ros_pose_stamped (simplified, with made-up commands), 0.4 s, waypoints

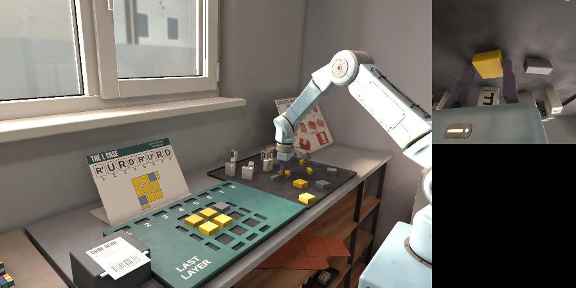R 607 -194 27, 0 0 -100, -24 97 0, 48. Camera 40 817 445, 65 -71 -26, -73 -68 1
pose: {position: {x: 0.6069, y: -0.1941, z: 0.0268}, orientation: {x: -0.123, y: 0.992, z: -0.002, w: 0.002}}
gripper: {position: 0.0479}

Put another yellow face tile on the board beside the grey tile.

pose: {position: {x: 0.6067, y: -0.1948, z: 0.0266}, orientation: {x: -0.123, y: 0.992, z: -0.002, w: 0.002}}
gripper: {position: 0.0079}
